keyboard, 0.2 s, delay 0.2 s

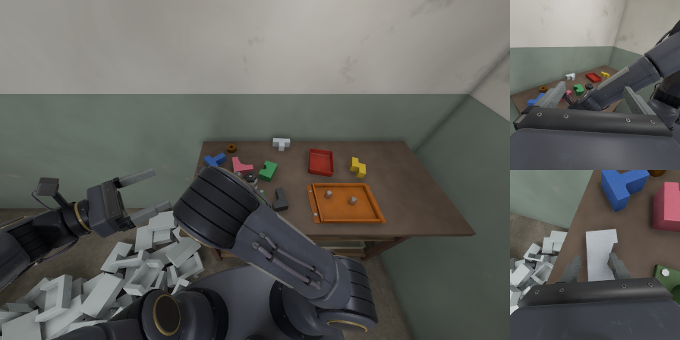R -200 656 412, -24 80 56, 92 0 39, 54. L -229 353 235, 80 13 59, 60 -10 -79, 110. Camera 700, 0 77 63, 100 0 0

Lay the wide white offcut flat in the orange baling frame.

R> d1
